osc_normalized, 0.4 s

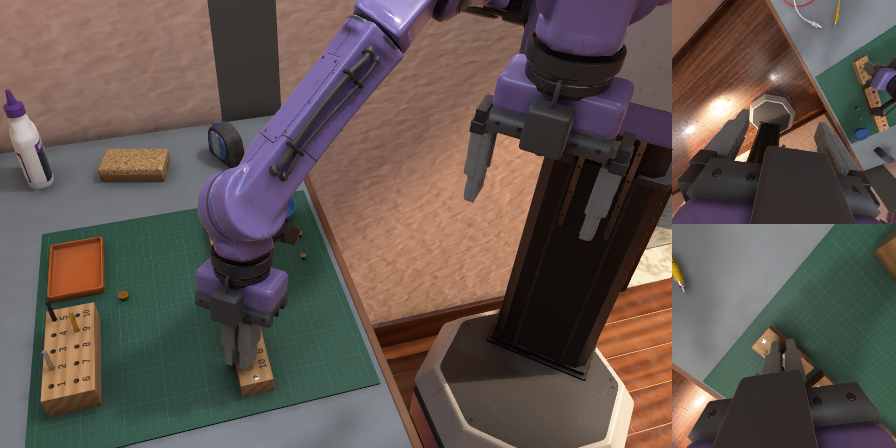R 651 -314 40, 21 3 -98, 14 -99 0, 9. L 547 -44 318, 0 0 -100, 0 -100 0, 94. Camera 1012 8 675, -66 -35 -67, -48 88 1

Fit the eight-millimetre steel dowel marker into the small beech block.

[-0.002, -0.001, -0.002, 0.000, 0.000, 0.000, 0.64, 0.000, 0.000, 0.000, 0.000, 0.000, 0.000, -1.00]
